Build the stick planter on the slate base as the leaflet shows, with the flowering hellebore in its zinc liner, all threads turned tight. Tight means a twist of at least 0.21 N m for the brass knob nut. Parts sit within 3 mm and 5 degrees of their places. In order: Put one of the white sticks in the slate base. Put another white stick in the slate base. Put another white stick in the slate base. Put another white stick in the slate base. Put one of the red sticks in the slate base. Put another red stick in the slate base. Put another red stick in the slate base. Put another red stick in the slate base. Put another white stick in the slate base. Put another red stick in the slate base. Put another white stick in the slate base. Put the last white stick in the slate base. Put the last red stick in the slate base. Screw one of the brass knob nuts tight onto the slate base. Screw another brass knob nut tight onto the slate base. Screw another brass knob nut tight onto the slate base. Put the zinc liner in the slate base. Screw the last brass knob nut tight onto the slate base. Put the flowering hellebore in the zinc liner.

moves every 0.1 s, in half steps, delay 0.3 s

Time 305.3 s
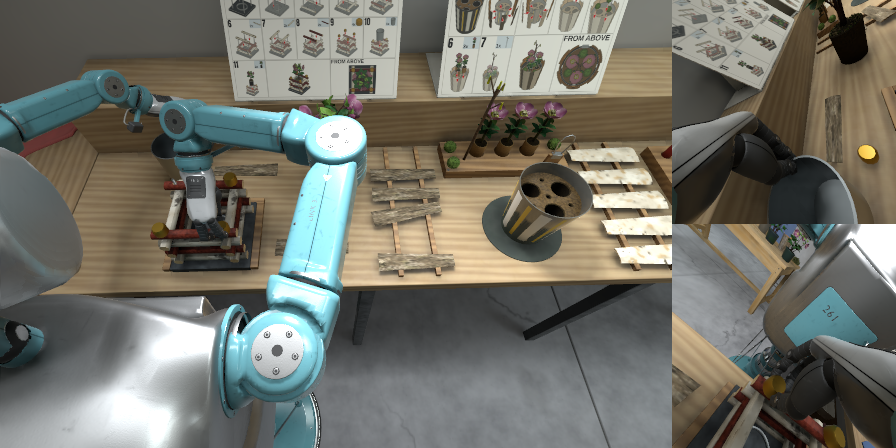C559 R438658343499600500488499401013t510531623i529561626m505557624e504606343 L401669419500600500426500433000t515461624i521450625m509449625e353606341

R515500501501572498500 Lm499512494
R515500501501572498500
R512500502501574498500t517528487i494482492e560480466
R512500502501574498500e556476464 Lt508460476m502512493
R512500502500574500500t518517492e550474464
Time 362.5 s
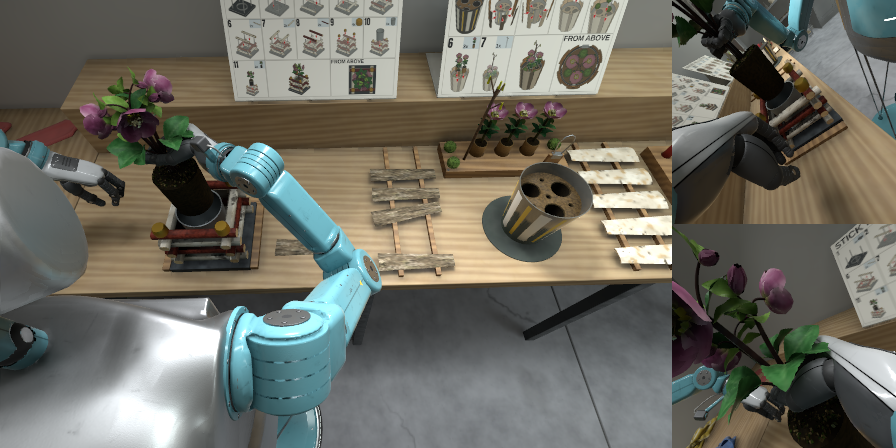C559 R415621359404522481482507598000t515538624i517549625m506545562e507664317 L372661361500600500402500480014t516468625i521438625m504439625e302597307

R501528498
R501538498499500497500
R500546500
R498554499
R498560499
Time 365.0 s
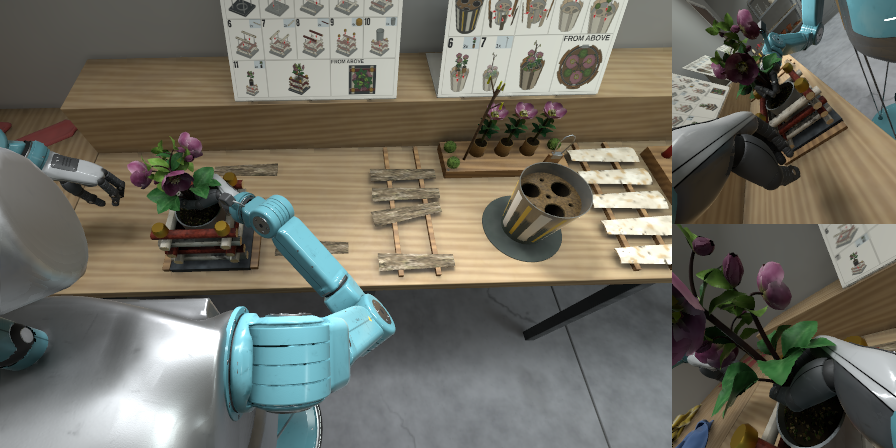C559 R415657359405523480482508598000t516537624i517549625m506545562e513674297 L372661361500600500402500480014t516468625i521438625m504439625e302597307

R502500501t500491500i498513500m500499505
R506500500t499485501i498518501
R517498499t499486501i499517501m500499510
R527498501m500500508
R533498503t500498500i500505500m500501505
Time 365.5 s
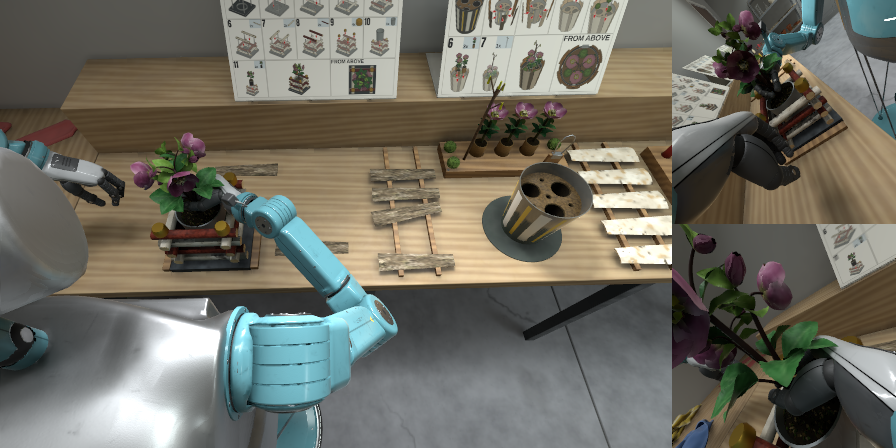C559 R416657359405522480482508598004t516532624i516557625m506544565e514674296 L372661361500600500402500480014t516468625i521438625m504439625e302597307

R537496502t500501500m500500503
R546496501m500500501
R559498501
R577498503
R590498503
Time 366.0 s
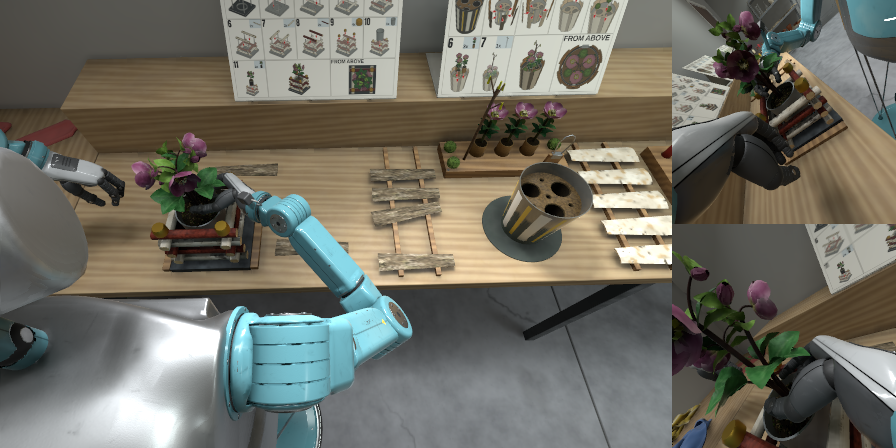C559 R426656359405523480482508598021t516522624i515572626m506544574e523670294 L372661361500600500402500480014t516468625i521438625m504439625e302597306

R596498503
R592498504
R577498503
R556498502
R529498501
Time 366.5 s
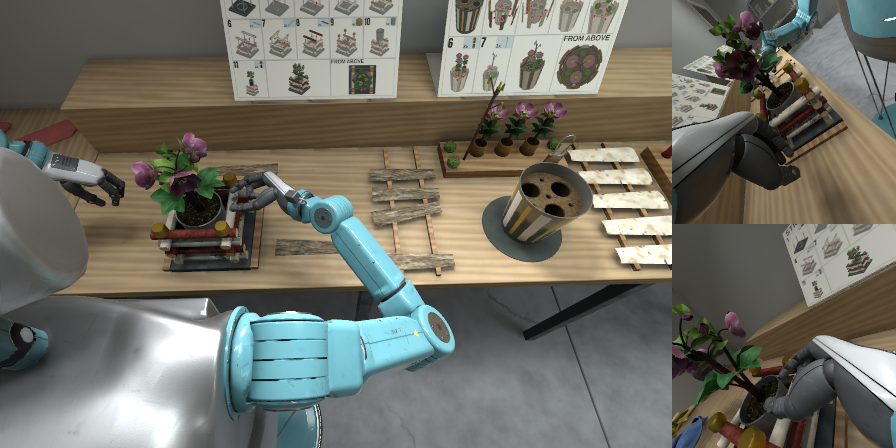C559 R449656360405523481482508598020t515522624i515572626m506544574e539660286 L372661361500600500402500480014t516468625i521438625m504439625e302597306

R508500501
hold
hold
hold
hold
R514496496t500495500i500505500 L489496501t499506499i500495500m500494500
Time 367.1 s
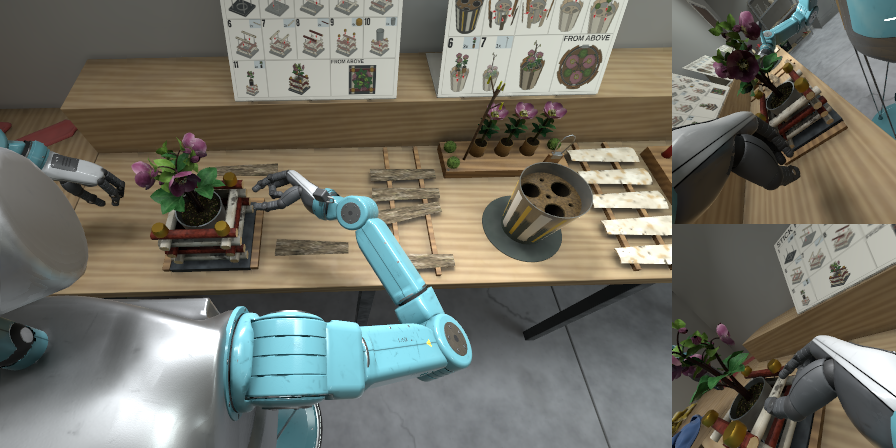C559 R457656360405522480482508598020t515522624i515572626m506544574e541658283 L372661361500600500402500480014t516468625i521438625m504439625e302597306

R530490491t500489500i500510500 L481490500t499512499i500489500m500488500
R535488489t500488500i500512500 L477488499t500515500i500486500m500485500
R535488489 L477488499
R535488491 L477488501
R533488490 L477488499t500502500
R535488489 L477488499e496492488
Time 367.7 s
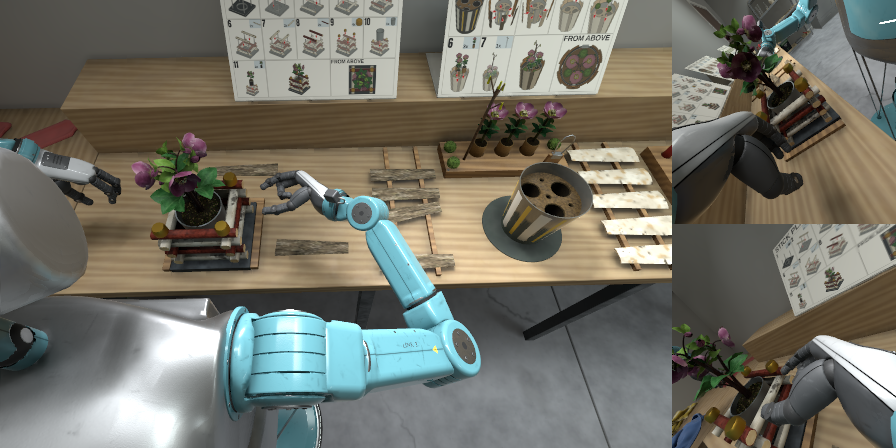C559 R463654358405523480482508598036t515512625i515582626m506544574e544656280 L368659361500600500402500480038t515480624i521427625m504426625e301597304

R533490490 L479490499e495496490
R521494494 L487494500e497500495
hold
hold
hold
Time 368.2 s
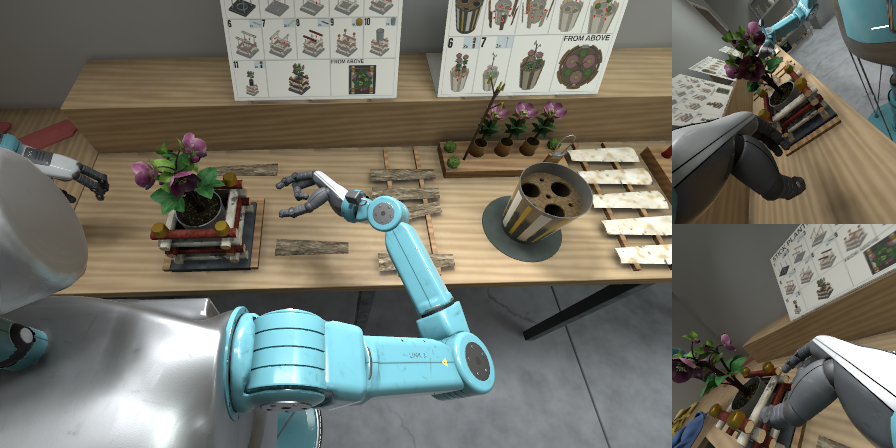C559 R472651355405522480482508598039t515510624i515584626m506544574e547653274 L362656361500600500402500480045t515483624i521424625m504423625e299597300

hold
hold
hold
hold
hold
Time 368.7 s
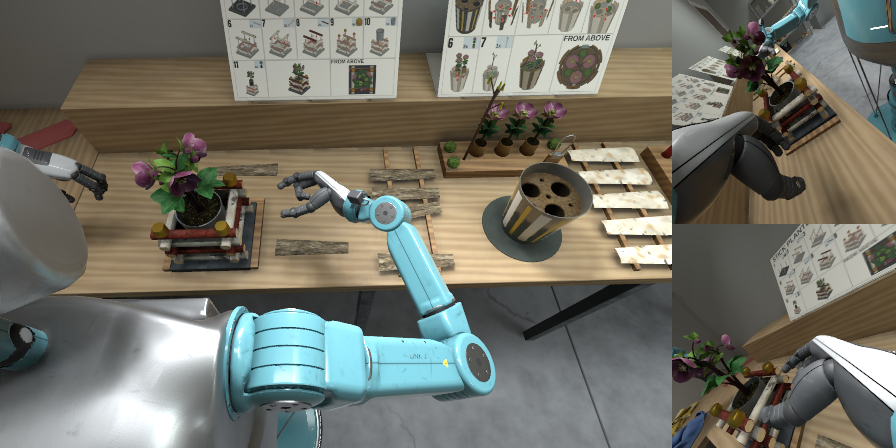C559 R472651355405522480482508598039t515510624i515584626m506544574e547653274 L362656361500600500402500480045t515483624i521424625m504423625e299597301

hold
hold
hold
hold
hold
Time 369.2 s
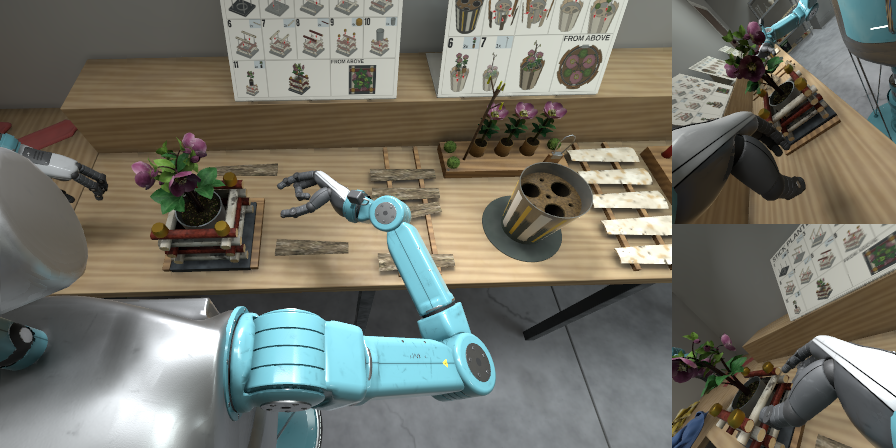C559 R472651355405522480482508598039t515510624i515584626m506544574e547653274 L362656361500600500402500480045t515483624i521424625m504423625e299597301

done
